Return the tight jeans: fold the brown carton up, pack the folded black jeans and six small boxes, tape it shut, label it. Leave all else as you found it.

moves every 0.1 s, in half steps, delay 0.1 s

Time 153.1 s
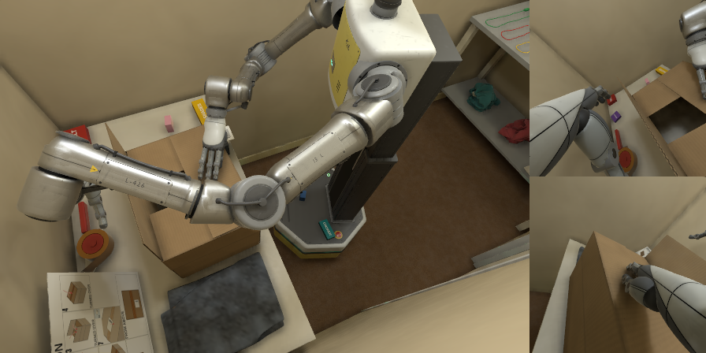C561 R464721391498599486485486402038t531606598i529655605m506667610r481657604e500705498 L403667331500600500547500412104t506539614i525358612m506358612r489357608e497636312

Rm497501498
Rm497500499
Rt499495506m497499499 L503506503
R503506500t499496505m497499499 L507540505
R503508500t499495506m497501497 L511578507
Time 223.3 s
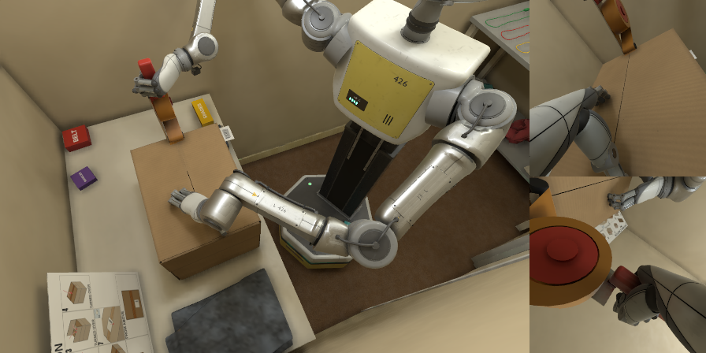C561 R407659412400508499502509400000t523567614i522542571m506541570r490538565e476605509 L456716337500600499582500443104t506540614i525358612m506357612r489357608e561668302

R514504470
R517502463505500503500
R518502465507500505500
R518500465507500505500
R516500466507500505500
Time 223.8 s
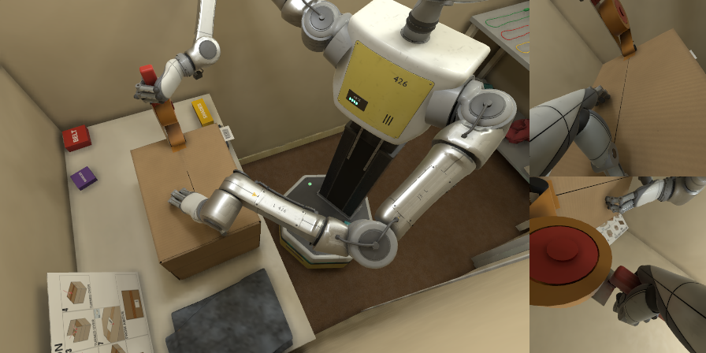C561 R409658406400507499502513401000t523567614i522542571m506541570r490538565e472608506 L456716337500600499582500443104t506540614i525358612m507357612r489357608e561668302

R511502478
hold
hold
hold
R511502476503500503500
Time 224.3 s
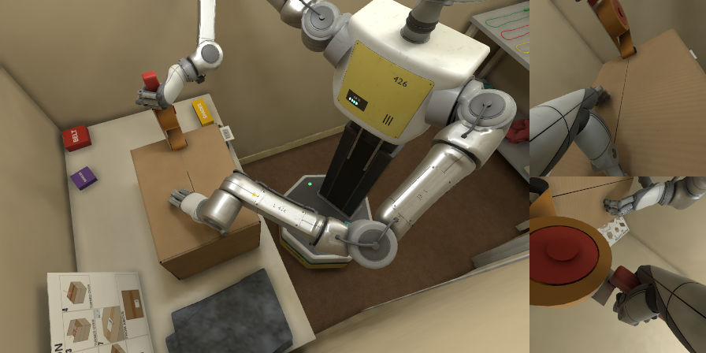C561 R412658401400506499502515401000t523567614i522542571m506541570r490538565e469610503 L456716337500600499582500443104t506540614i525358612m506357612r489357608e561668302

R522502451505500503500
R528502439505502503500m499510498e453524443
R528502439505502503500r498505487
R528502439505500503500
R527502445504500505500
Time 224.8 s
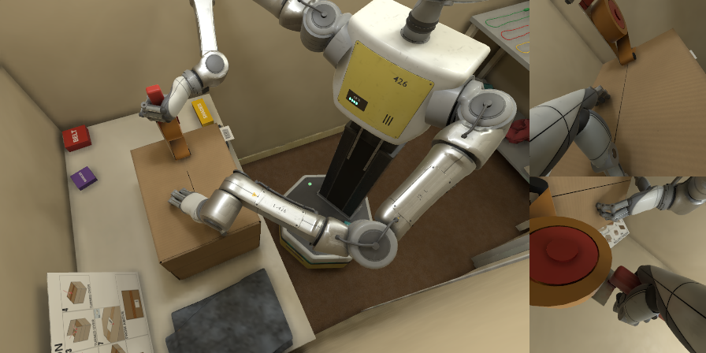C561 R417658388400505499501519402000t523567614i522542571m506541570r489539565e461614493 L456716337500600499582500443104t506540614i525358612m507357612r489357608e561668302

R518502465503500503500
R509502485r499505487
hold
hold
L507470505503496503500
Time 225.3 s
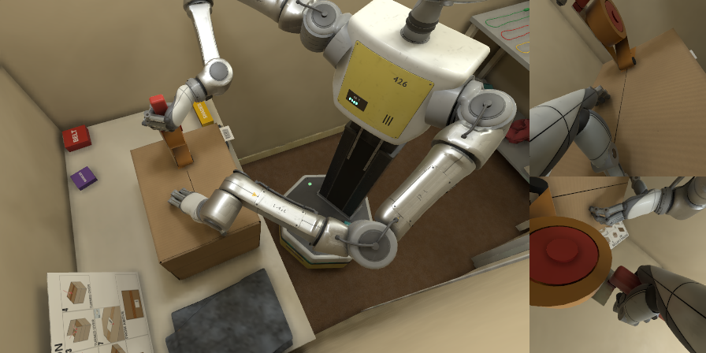C561 R419657382400504499501520402000t523567614i522542571m506541570r489538565e456617486 L456716337500600499582500443104t506540614i525358612m507357612r489357608e561668301

L513438513503490507500t500497502e515484477
L520438522504482515500t500499500m500499500
Rr500505487 L530462530505474519500t500501499m500496498
L532478536506472521500
L532482539506472521500t500502499
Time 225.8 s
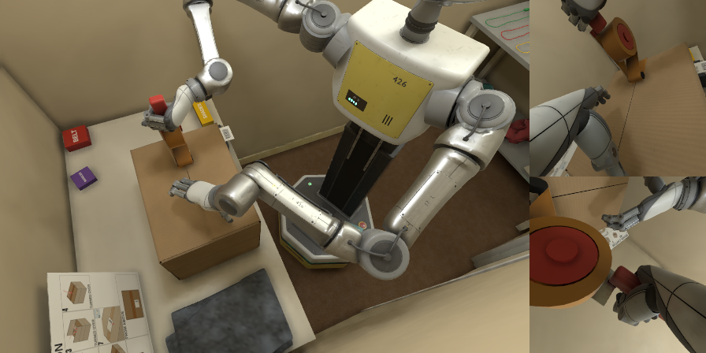C561 R419657382400504499502520402000t523567614i522542571m506541570r490539565e456616486 L460705342489599501589511456104t506538616i525358612m507359614r489357608e567669296

L530484537506472521500t500501499m500499499
L530486537506472521500
L529486539505470522500
L529486539504470520500
L530484537504472520500
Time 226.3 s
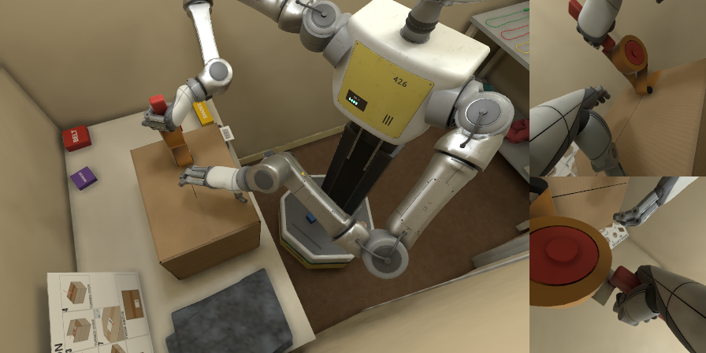C561 R419657382400504499502520402000t523567614i522542571m506541570r490539565e456617486 L466700352469595501594530482104t506539615i525358612m507357612r489357608e576687301

L532486539504472520500
Rr499505487 L534490542504470520500e514562558
L542494546505472519500
L559508550504478515500
L574526553502486512500
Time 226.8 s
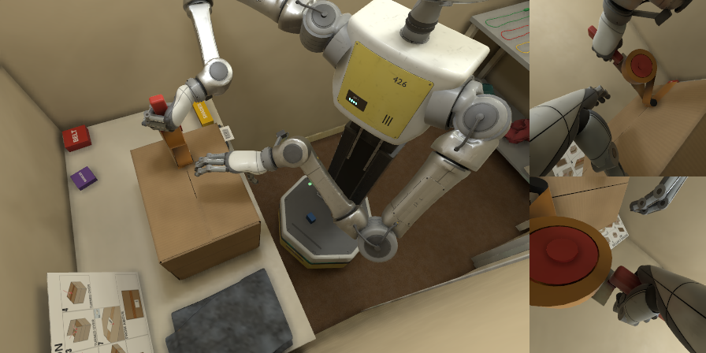C561 R419657382400504499502520402000t523567614i522542571m506541570r490539565e456617486 L475697362453588496588547507104t506539615i525358612m507357612r489357608e581705316

L581538552499492506500e554550538
L578540548e551538528
L550528529e531522516
hold
hold
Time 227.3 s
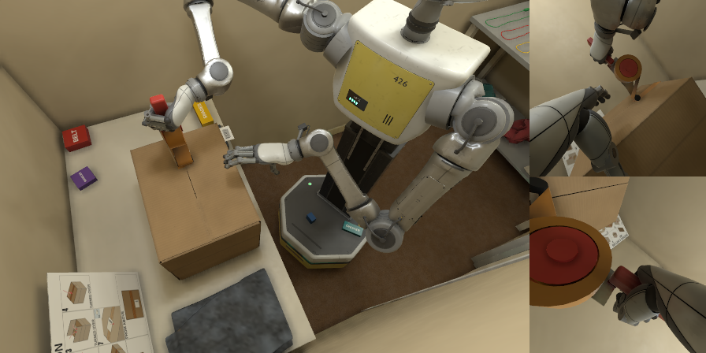C561 R420657382400504499502520402000t523567614i522542571m506541570r490539565e456617486 L491705373450586493585551512104t506539615i525358612m507357612r489357608e594717325

hold
hold
L506498501
R508504488
R518504462
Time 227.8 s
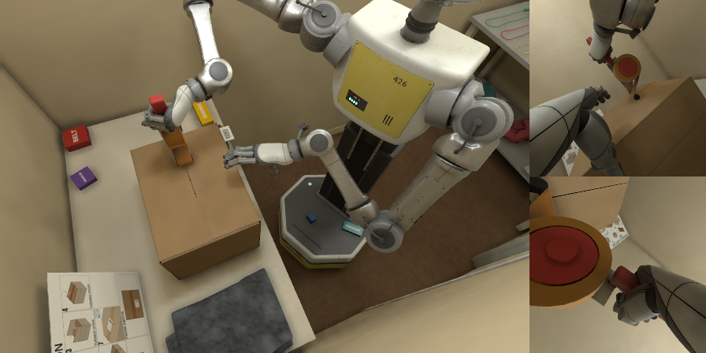C561 R419657382400504499502520402000t523567614i522542571m506541570r490539565e456617486 L491705373450587493586550512104t506539615i525358612m507357612r489357608e594717325

R526504443 L502500499
R529504435e468520423
R529502435
R531502436
R530502439
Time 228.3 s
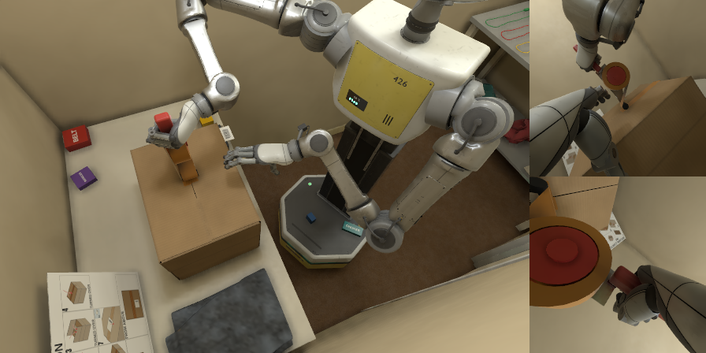C561 R425658367400504499502521402000t523567614i522542571m506541570r490539565e449621471 L491706372450587493586550512104t506539615i525358612m507357612r489357608e594717325

R530502439
R531502436
R533504429503500503500e489516411
R533504424507500505500e495510401
R538504420511500507500e501510393
